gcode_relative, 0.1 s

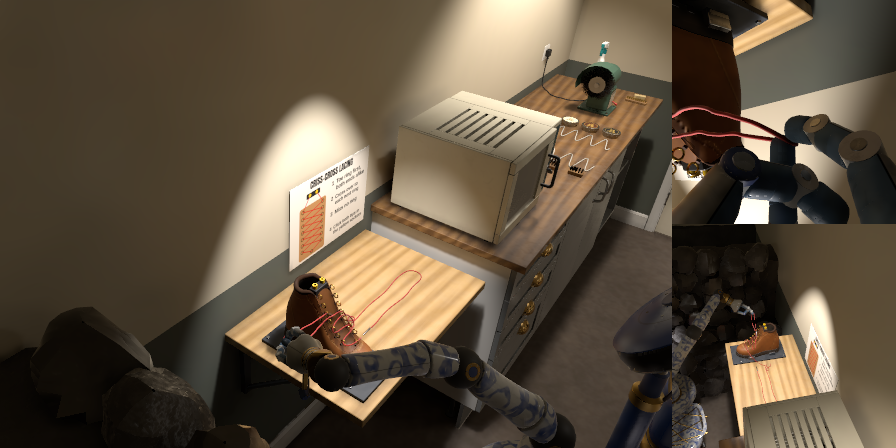R 695 226 993, 74 -49 -45, 66 42 62, 15, tips 0 28 99, 8 5 147, -8 4 147. Base. Camera 121 1125 2038, 38 -75 -54, -87 -48 5

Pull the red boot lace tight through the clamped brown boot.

G91 G1 X-0.3 Y-0.3 Z-2.9 A0.0 B0.0 C0.0 S12.7
